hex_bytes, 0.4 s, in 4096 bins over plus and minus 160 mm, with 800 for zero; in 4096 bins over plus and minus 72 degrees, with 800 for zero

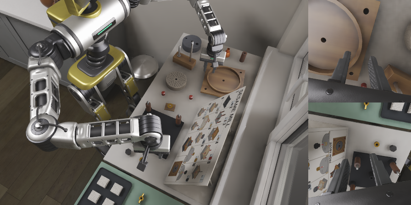R -31 801 291, 0 100 0, -100 0 7, 38. L 246 948 788, 0 100 0, -95 0 30, 33. Base. Camera 1033, -3 85 53, 100 3 0

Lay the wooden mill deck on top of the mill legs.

800800800800800800A7D806804A1F800800800B36800800800
